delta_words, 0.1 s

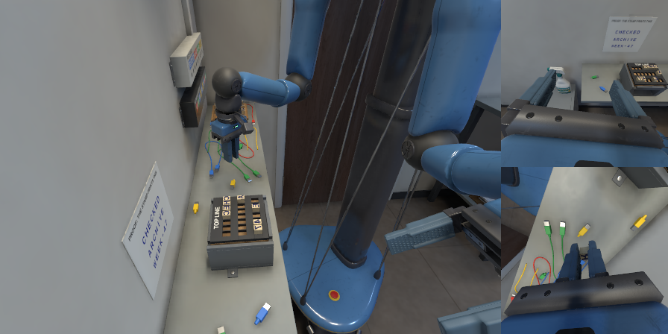R -73 426 639, -3 100 2, -68 -1 -73, 17. L 173 260 146, -90 42 -6, 1 16 99, 94. Base. Camera 552, -2 59 80, 100 3 0

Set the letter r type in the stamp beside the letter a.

R right 9 up 8 near 54 tipnear 1 cw 14 tipleft 1 close 4 L right 0 B500500500
